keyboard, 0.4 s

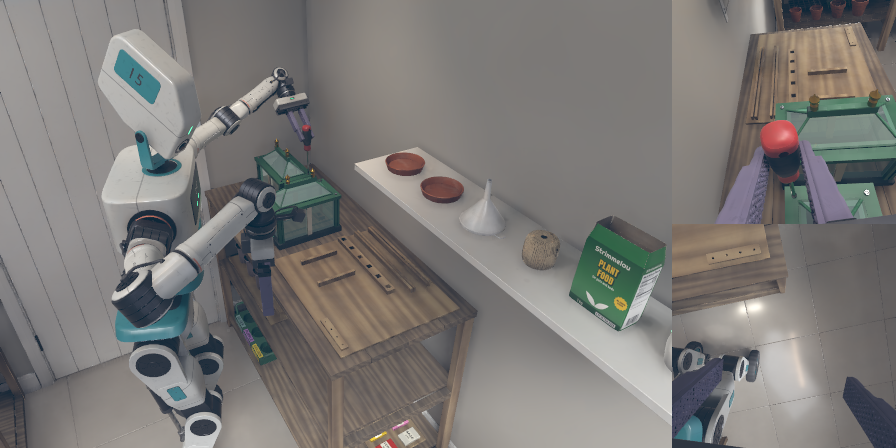R -163 817 933, 0 100 0, 15 0 -99, 128. L -113 841 1834, 41 68 -61, -83 0 -56, 32. Base. Camera 1159, 0 56 83, 100 0 0

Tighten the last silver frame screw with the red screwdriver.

L> r1 s1 q2 x32
